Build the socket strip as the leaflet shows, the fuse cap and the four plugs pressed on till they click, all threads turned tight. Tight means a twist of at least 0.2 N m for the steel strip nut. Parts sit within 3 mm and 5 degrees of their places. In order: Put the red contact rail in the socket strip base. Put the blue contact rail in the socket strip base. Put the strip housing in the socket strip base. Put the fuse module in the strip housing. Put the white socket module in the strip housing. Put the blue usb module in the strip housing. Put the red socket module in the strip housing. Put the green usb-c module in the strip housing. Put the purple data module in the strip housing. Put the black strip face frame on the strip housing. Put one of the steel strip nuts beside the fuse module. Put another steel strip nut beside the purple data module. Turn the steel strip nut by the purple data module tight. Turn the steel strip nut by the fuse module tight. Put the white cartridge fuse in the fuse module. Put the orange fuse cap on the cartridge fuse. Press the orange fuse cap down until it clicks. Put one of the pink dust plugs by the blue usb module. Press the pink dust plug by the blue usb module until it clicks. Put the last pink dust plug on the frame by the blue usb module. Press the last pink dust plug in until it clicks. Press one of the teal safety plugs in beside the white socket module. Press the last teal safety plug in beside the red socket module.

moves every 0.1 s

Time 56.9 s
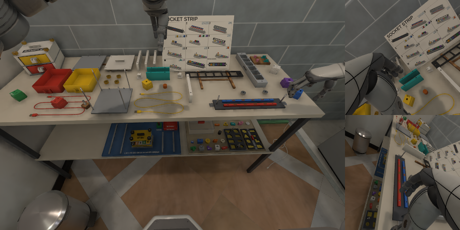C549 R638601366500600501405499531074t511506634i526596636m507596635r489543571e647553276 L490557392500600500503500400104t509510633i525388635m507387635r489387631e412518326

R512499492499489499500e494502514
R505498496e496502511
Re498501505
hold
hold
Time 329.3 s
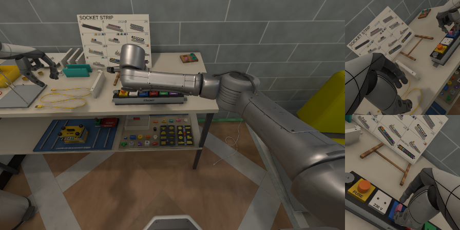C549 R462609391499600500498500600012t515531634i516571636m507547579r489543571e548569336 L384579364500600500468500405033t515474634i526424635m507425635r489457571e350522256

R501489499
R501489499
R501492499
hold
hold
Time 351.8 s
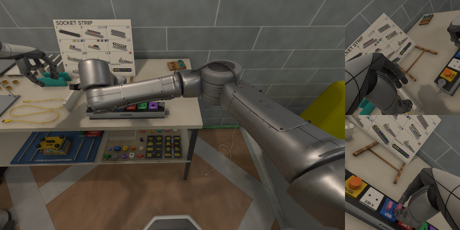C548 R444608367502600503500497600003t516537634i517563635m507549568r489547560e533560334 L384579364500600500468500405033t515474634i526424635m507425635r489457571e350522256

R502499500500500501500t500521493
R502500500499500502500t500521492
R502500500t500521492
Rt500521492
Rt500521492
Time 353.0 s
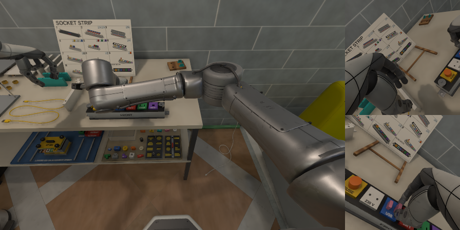C548 R444609367500600501500499600003t516537634i517563635m507549568r489547560e534562335 L384579364500600500469500405033t515474634i526424635m507425635r489457571e350522256

R501501499t500521492
R501502499t500521492
R501503499t500521492
R501503499t500520493
R501503499t499520493
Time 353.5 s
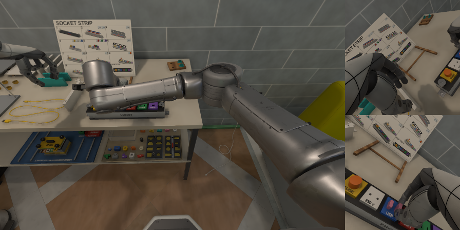C548 R444610367500600502500498600003t516537634i517563635m507549568r489547560e534562335 L384579364500600500468500405033t515474634i526424635m507425635r489457571e350522256

R501503499t500520493
Rt500520493
Rt499521493
Rt499521493
Rt500521493
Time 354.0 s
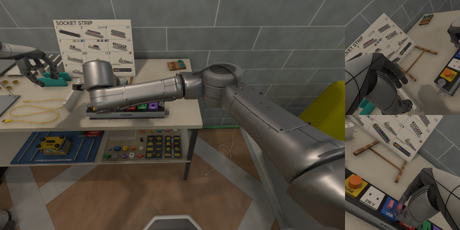C548 R444610367500600502500498600003t516537634i517563635m507549568r489547560e534562335 L384579364500600500469500405033t515474634i526424635m507425635r489457571e350522256

R501504499t500521492
R501505499t500521492
R501506499t500521493
R501508499t499520493
Rt499520493
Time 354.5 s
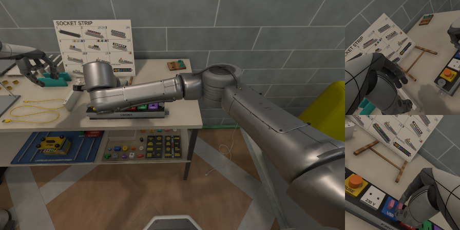C548 R443610368499600502500498600003t516537634i517563635m507549568r489547560e534563335 L384579365500600500469500405033t515474634i526424635m507425635r489457571e350522256

Rt499520493
Rt499520493
Rt499520493
Rt499520493
R502505498t499520493
R501503499t499520493
R501502499t499520493
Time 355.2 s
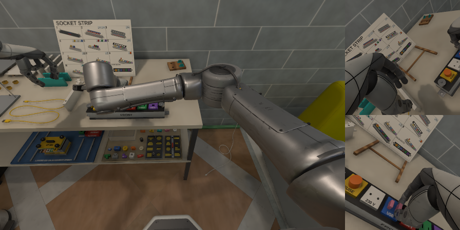C548 R443610368500600502500498600003t516537634i517563635m507549568r489547560e534563335 L384579365500600500468500405033t515474634i526424635m507425635r489457571e350522256

R501500499t499520493
R501499499t499520493
Rt499521493
Rt499521492
R501499499t499521492
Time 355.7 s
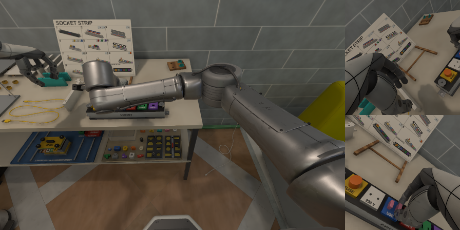C548 R444610367500600501500499600003t516536634i517563635m507549568r489547560e534563334 L384579364500600500468500405033t515474634i526424635m507425635r489457571e350522256

Rt499521492
Rt499521492
Rt499519493i503481492
Rt499509498i501491497
Rt500499500i501500500
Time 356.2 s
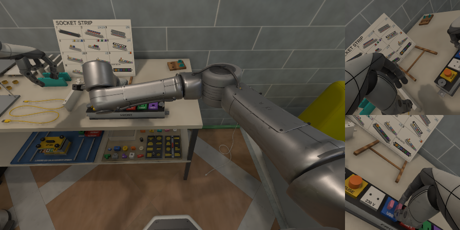C548 R444610367500600501500499600004t516536634i517563635m507549568r489547560e534563334 L384579364500600500468500405033t515474634i526424635m507425635r489457571e350522256

Ri500501500
hold
Rt500500499i500501500
Rt500499500i500502500
Rt499496500i499504500
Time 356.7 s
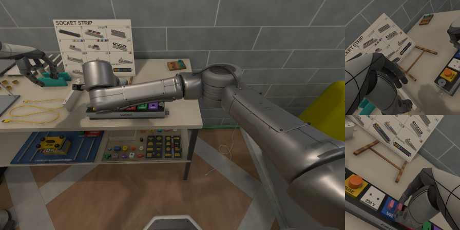C548 R444610367500600501500499600008t516534634i517566636m507549568r489547560e534563334 L384579364500600500468500405033t515474634i526424635m507425635r489457571e350522256

hold
Rt500498500i500503500m500499503r500499503
Ri500502500m500499505r500499506
Rm499499508r500499506
Rm499500505r500499506
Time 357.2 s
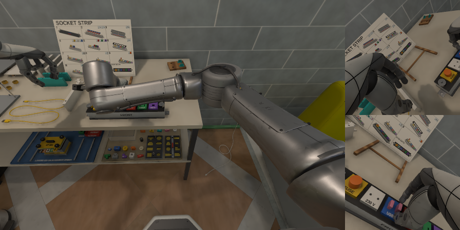C548 R444610367500600501500499600012t515531634i517570636m507547574r489545566e534563334 L384579364500600500468500405033t515474634i526424635m507425635r489457571e350522256

Rm500501504r500498505
Rm500500502
R501496499m500500502
R501491499m500500502r500500501
R501489499m500500502
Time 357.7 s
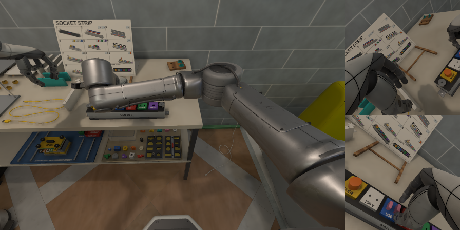C548 R444608367500600501500499600012t515531634i517570636m507548578r489544571e534562334 L384579364500600500468500405033t515474634i526424635m507425635r489457571e350522256

R501489499m500500502
R502493499m500500502
R502497499
R501499499
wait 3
Rt500501501i500497500
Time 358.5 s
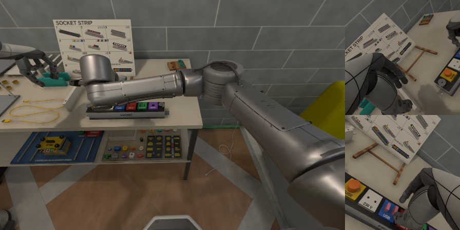C548 R444606367500600501500499600012t515531634i517570636m507547580r489544571e534561335 L384579364500600500468500405033t515474634i526424635m507425635r489457571e350522256

Rt500503501i500494500
Rt500504500
Rt501506500i501494500
Rt501505500i501494500
Rt501504500i501494500
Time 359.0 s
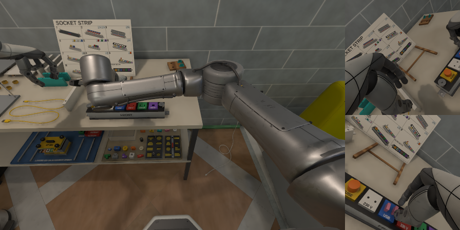C548 R444606367500600501500499600003t516536634i517563636m507548580r489544571e534561335 L384579364500600500468500405033t515474634i526424635m507425635r489457571e350522256

Rt501505500i501494500
Rt501505500i501495500
Rt501505500i500496499
R501500499t501505500
R501501500t500504499i500496499
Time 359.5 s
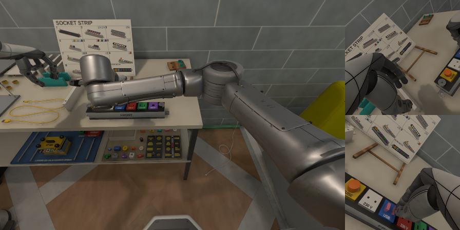C548 R444606367500600501500499600000t517542635i518555635m507548580r489544571e534561335 L384579364500600500468500405033t515474634i526424635m507425635r489457571e350522256

Ri500499500m500499499r500500499
R501499499
Rt501507498i501495498m500500498r500500498
Rt501507498m500500497r500500497
Rt501505499i501497499m500500497r500500497
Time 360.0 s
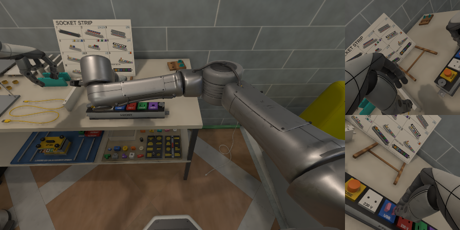C548 R444606367500600501500499600000t517542635i518554635m507547578r489544569e534561335 L384579364500600500468500405033t515474634i526424635m507425635r489457571e350522256

Rt501503499i500501500m500500499r500500499
R501500499m500500502r500500502
R502502499t501503499i500502500
R502503499i500501500m500500502r500500502
R502503499t501504499
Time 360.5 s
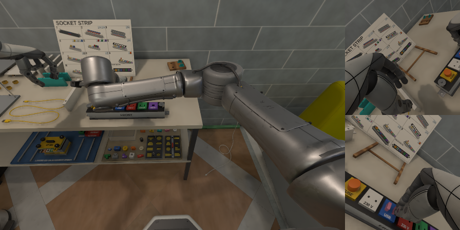C548 R444607368500600501500499600000t517541635i519554635m507547579r489544570e534561335 L384579364500600500468500405033t515474634i526424635m507425635r489457571e350522256

R502504499t501506499i500499500
Rt501507498i500498499
Ri500499499r500500499
Rt503515495i503486494m500500496r500500497
Rt502515495i503484494
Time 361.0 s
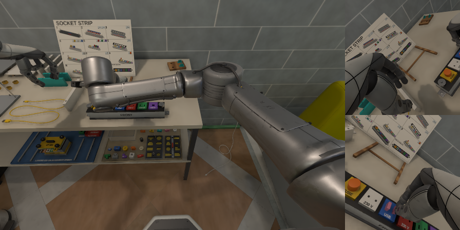C548 R444607368499600502500498600000t517544634i521555636m507547576r489544568e534562335 L384579365500600500469500405033t515474634i526424635m507425635r489457571e350522256

R502504499t501513496r500500497
R502506499500499500500t501513496m500500497r500500497
R502508499t501513496i498486494m500500497r500501497
R502510499500499499500t501514495m500500497r500501497e500503499
R502512499499499499500t501514495m500500497r500501497e500503499
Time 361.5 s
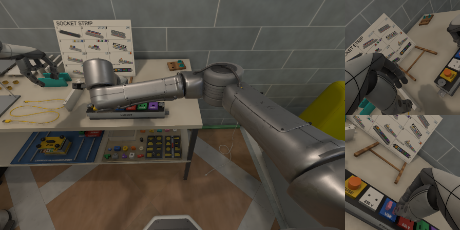C548 R444609368499600502499498600000t517542635i518553635m507547572r489545563e534562335 L384579365500600500468500405033t515474634i526424635m507425635r489457571e350522256

R502511499499499500500t502514495m500500497r500501497e501503500
R503512498t501515496m500501497e501507499
R503512498499499499500t501514496r500501498e499506499
Rt501514495r500501499
Rt501514495m500501499
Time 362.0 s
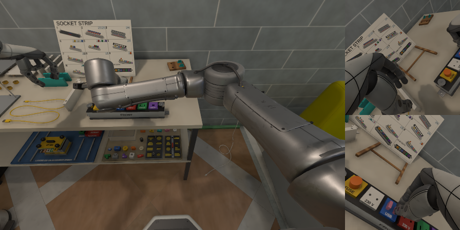C548 R444608368499600502497498600000t517543635i518554635m507548568r489546560e535561336 L384579365500600500469500405033t515474634i526424635m507425635r489457571e350522257

Rt501514495
R503510499t501513496i502487495
R502505498t500505498i501495498m500499504r500499503
R501500498t499494499i499508500m500498508r500499506
R500499499t498488499i498515500m500499507r501496508
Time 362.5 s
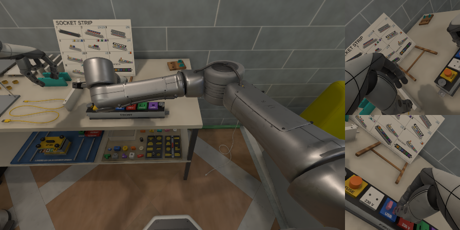C548 R444608367500600501497499600000t517541634i518557635m507547574r489545565e535561335 L384579365500600500468500405033t515474634i526424635m507425635r489457571e350522256

R501498498t498489500i498516500m500499508r500498508
Rt498490501i498514501m500500502
R501496498t499496500i499504500m500500502
R501492499t500499500m500500502
R501488499
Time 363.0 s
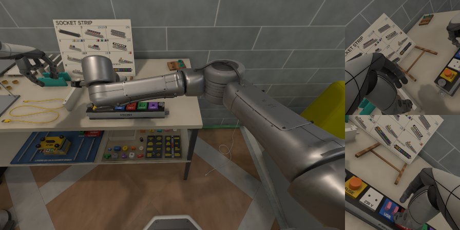C548 R444606367500600501497499600012t515530634i516571635m507547579r489543571e535560335 L384579364500600500468500405033t515474634i526424635m507425635r489457571e350522256

R501487499i500499500
R501489499
R501493499
hold
hold
